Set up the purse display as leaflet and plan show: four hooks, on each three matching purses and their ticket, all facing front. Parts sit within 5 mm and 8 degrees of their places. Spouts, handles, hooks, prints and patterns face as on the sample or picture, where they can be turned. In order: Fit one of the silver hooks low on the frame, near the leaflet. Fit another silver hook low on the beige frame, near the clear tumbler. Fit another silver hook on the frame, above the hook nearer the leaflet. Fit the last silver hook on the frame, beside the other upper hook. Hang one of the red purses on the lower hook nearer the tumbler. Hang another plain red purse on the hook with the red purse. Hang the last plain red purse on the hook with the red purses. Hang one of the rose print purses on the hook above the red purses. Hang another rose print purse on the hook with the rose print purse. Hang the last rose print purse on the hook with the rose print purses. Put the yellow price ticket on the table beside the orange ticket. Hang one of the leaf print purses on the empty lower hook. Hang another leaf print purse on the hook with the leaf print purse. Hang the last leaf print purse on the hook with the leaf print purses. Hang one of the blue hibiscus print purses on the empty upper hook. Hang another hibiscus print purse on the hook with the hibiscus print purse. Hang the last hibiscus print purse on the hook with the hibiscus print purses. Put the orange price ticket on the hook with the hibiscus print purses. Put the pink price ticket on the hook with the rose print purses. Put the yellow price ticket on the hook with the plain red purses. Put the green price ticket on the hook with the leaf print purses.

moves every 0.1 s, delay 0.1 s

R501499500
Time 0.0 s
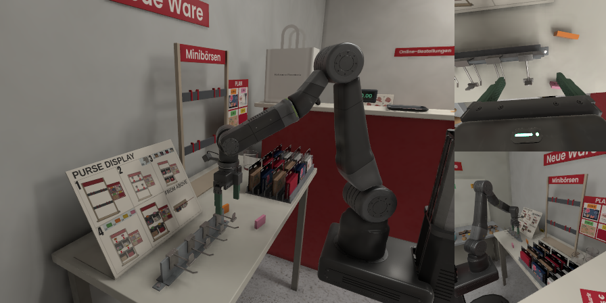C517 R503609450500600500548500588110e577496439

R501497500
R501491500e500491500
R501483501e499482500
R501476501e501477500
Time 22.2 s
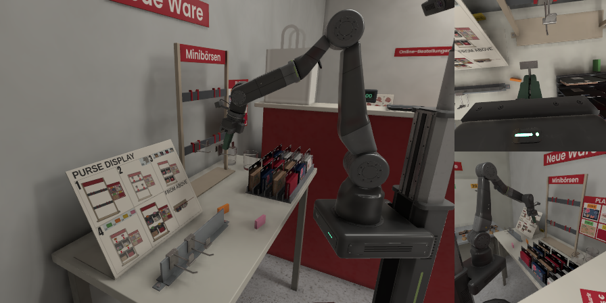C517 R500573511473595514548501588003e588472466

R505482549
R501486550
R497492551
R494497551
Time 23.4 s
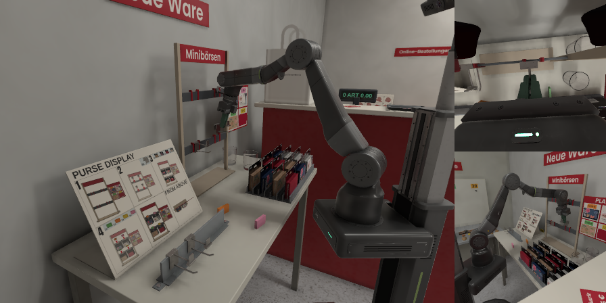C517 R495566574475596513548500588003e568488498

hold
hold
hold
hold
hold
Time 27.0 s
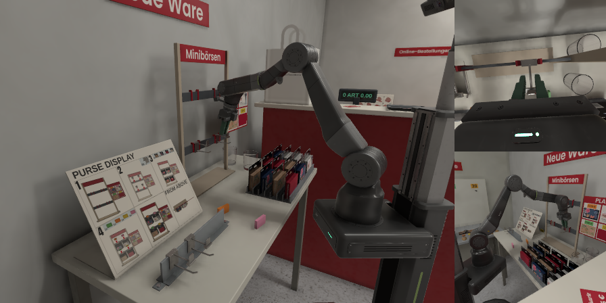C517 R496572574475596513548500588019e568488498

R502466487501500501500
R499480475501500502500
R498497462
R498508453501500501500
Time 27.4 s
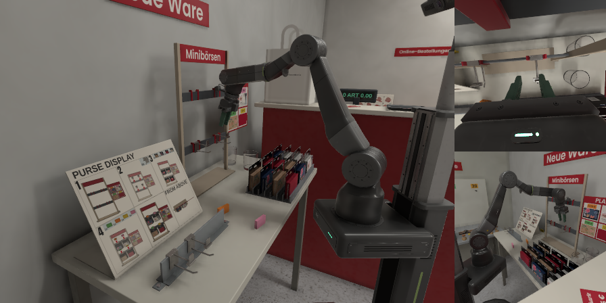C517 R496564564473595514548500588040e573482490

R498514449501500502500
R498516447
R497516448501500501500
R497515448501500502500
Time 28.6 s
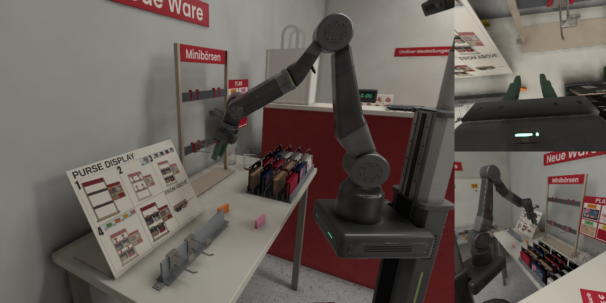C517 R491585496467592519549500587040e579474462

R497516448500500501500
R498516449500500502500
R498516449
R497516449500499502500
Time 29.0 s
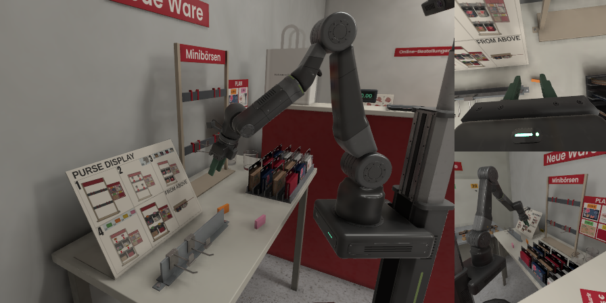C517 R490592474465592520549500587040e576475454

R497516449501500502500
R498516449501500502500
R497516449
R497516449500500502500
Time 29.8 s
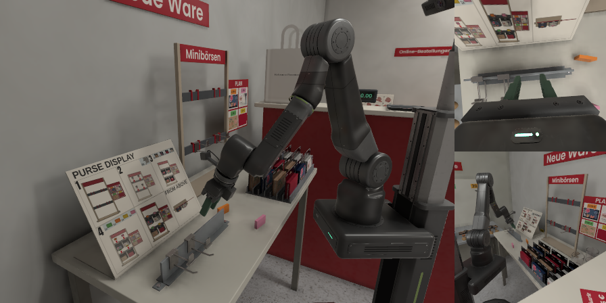C517 R486607429461589522549500587040e565484431

R498514455500500501500
R498510466500500501500
R499506479500500501500
R500502492
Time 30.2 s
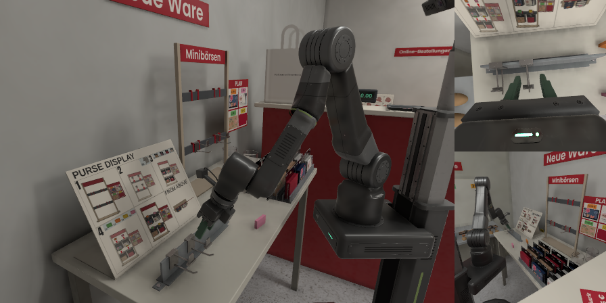C517 R485612413460589523549500587040e562489422

R501500499
hold
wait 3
R501499502
R501499503
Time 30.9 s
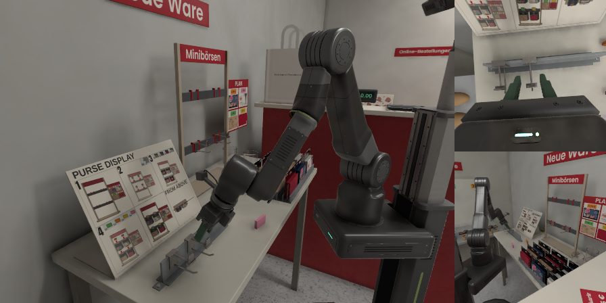C517 R485612413459589523549500587040e562489421

hold
hold
hold
R500502501500500500484
R499505502
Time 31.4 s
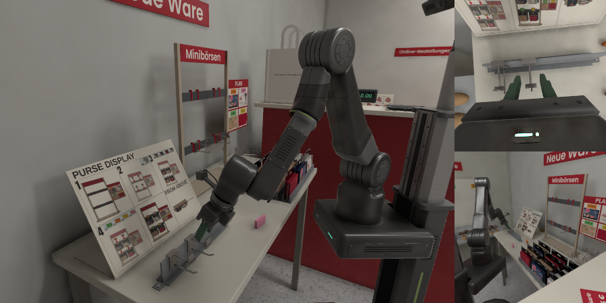C517 R485612413459589523549500587040e562490421

R496510504
R494513505500499501500
R493514505
R495514505500500500500
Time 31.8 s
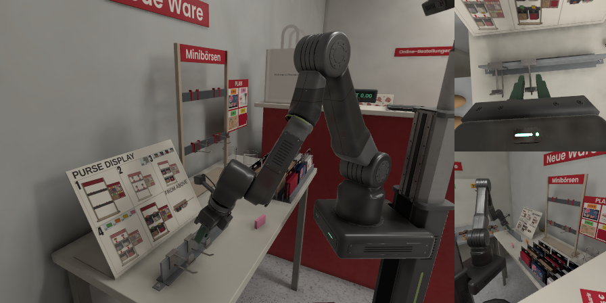C517 R483617414459588523548500588024e557493421

R496509503
R498505502
hold
R500500501
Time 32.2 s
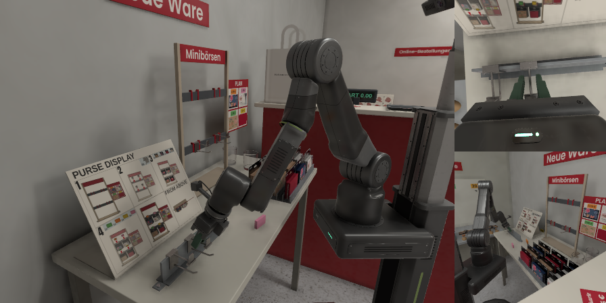C517 R481621415459588523548500588024e554495420

R500500501
R501500501500500500476
hold
hold
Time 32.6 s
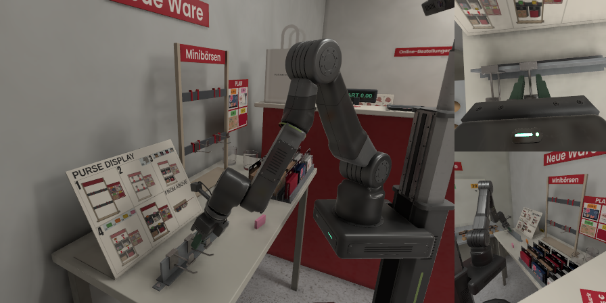C517 R481621415459588523548500588024e554495420

hold
hold
hold
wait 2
R501495501
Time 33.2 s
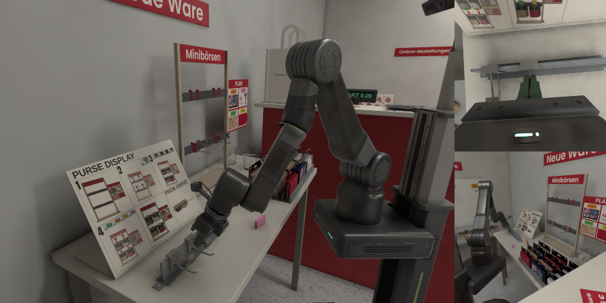C517 R481621415459588523548500588003e554495420

R501490501
R501483501
R501477501
R501473502
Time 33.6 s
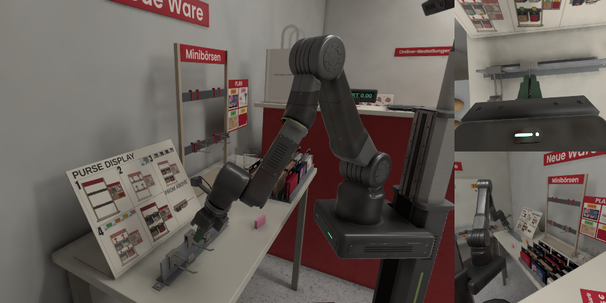C517 R481615416459589523548500588003e558492422

R501471504
R500470512
R500469521
R501467531
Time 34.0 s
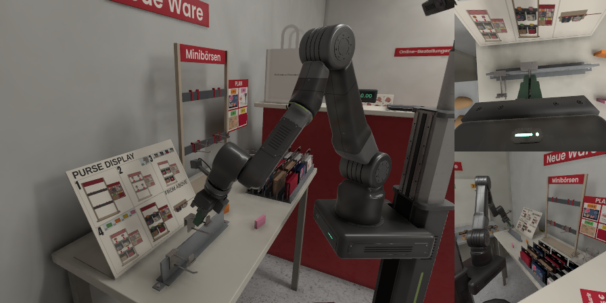C517 R481602420459588523548500588003e565485428

R502466538
R501465541
R501465541500500499500
R501465541
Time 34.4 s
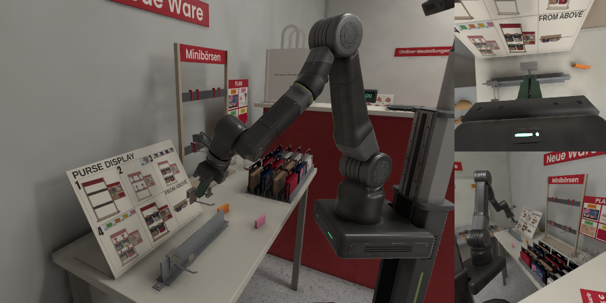C517 R481587437460589522548500588003e574478439

R501466541
R501466541
R501465540
R501465540
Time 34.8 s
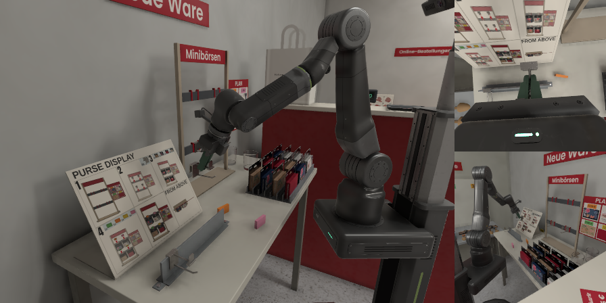C517 R481573455460589522548500588003e583473448

R501465540500500499500
R501466541
R500466540
R500466540500501500500
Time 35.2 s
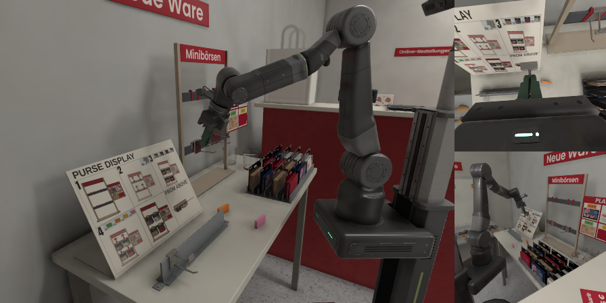C517 R481558473461589521548500588003e589471454

R501465540
R501465540
R501466540
R501466540500500499500
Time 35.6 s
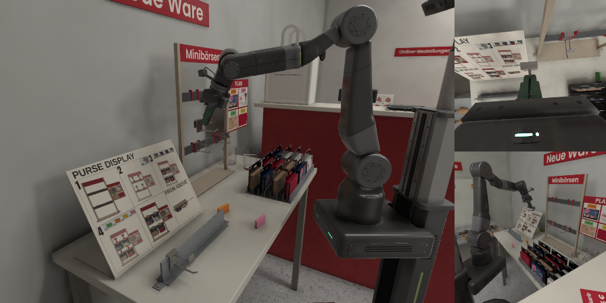C517 R481543490461590521548500588003e592470459

R501466540
R501466540
R501466540
R501465540
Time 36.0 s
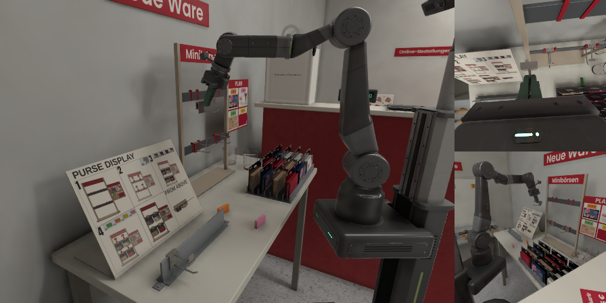C517 R481528508462590521548500588003e590471463

R500465540
R500466539500500499500
R498469538
R490475534
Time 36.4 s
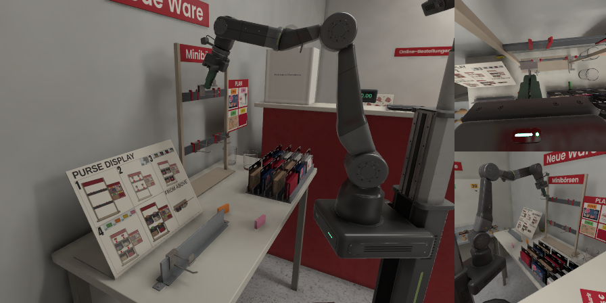C517 R480514525463591520548500588003e582474469

R483483529
R481491520
R485497511
R493498503
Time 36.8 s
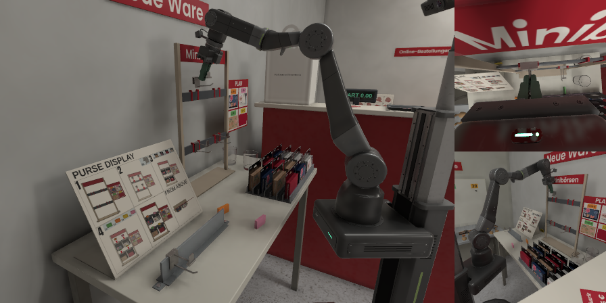C517 R473509535463591520548500588003e571479476

hold
R502498498
hold
hold
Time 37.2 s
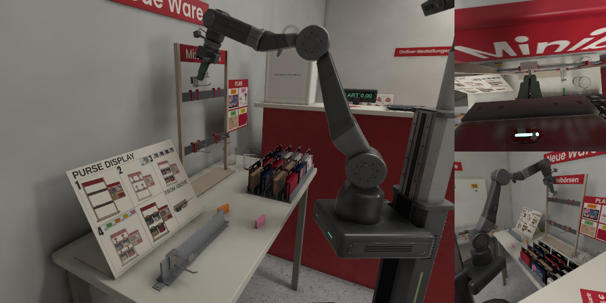C517 R472509535463590521548500588003e570480476

hold
R501499498
R501499497
hold
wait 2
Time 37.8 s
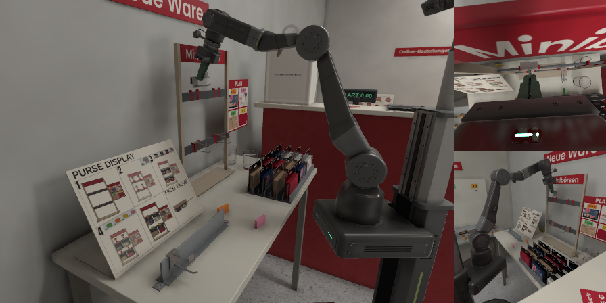C517 R472509535463590521548500588003e570479476

R502501499
R502505499
R501509499
R501513498
R501514498
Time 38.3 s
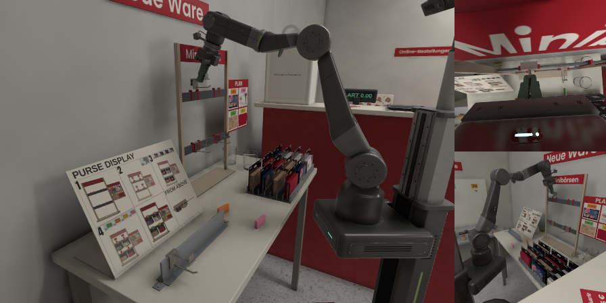C517 R472512535463590521548500588003e571479475

R502513499
R502512499
R502513499
R501512499
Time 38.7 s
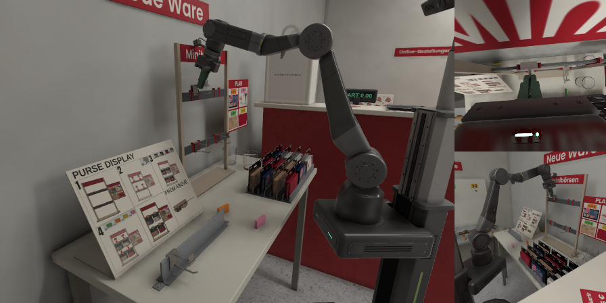C517 R472519535462590521548500588003e573478475

R502511499499500500500
R502508499
R502505499
hold
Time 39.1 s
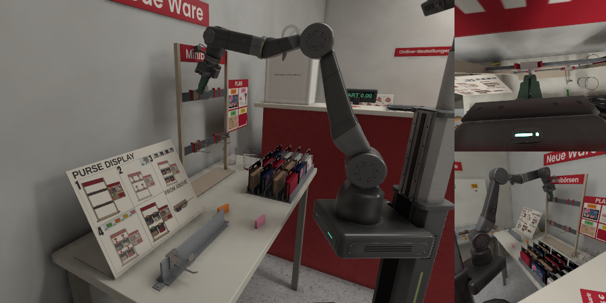C517 R472523535462590520548501588003e573478475

hold
R502499498500500500516
hold
hold
hold
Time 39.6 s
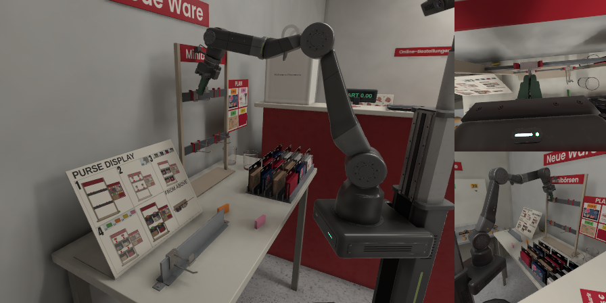C517 R472524535462590520548501588019e573478475

R501499499
hold
hold
hold
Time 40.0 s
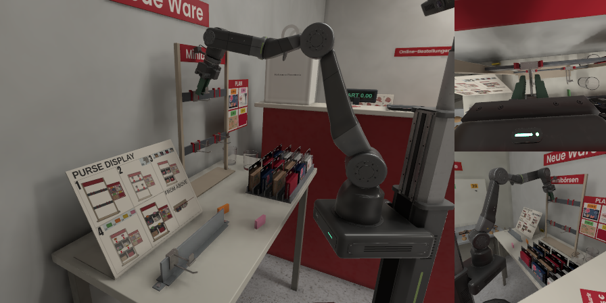C517 R472524535462590520548501588019e573478475

R504495498
R506489497
R510480494
R514473491500500500521
R520468488
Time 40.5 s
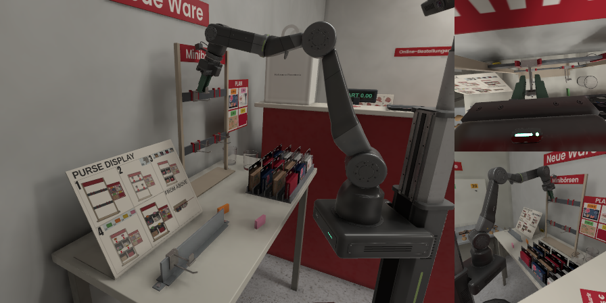C517 R475518533462590520548501588019e576476473

R523467484
R519481477
R512498470
R505516464501500500500
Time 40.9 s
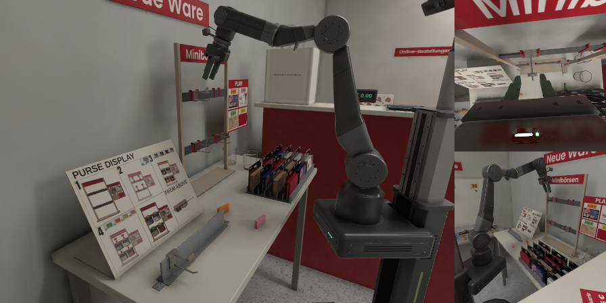C517 R483508525462590520548501588040e585473468

R501527460
R499532459
R499533459
R499533459
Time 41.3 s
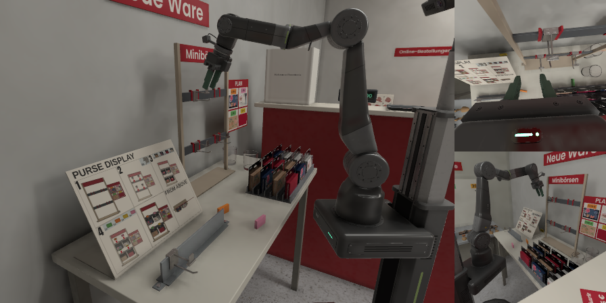C517 R483520508462590521548500588040e592470462

R499532459500500501500
R498532459
R498532459
R498533460
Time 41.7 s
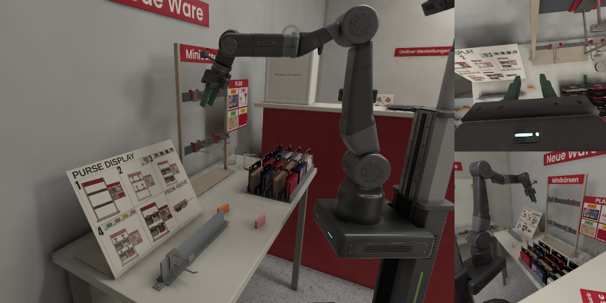C517 R482534490461590522548500588040e594470458

R499533460
R499533459
R499532459500500501500
R498532460
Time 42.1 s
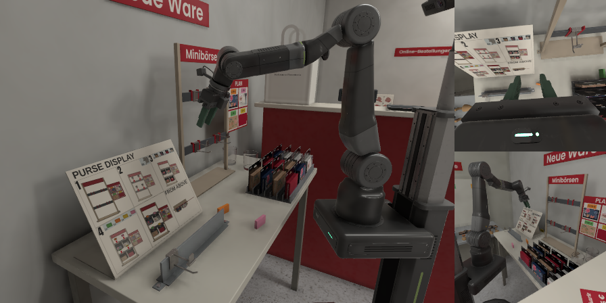C517 R480549472461590522548500588040e591471454

R498532460
R498532460
R499532460
R499533460
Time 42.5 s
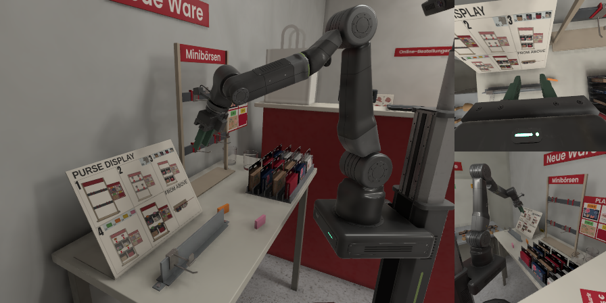C517 R479564455461589522548500588040e584473448

R498533460
R499532460500500501500
R499532460
R499532460
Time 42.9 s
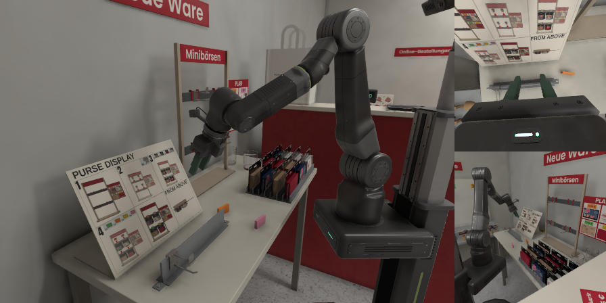C517 R478578437460589523549500587040e576477439

R498533460
R498532460
R499532461500499501500
R499532460
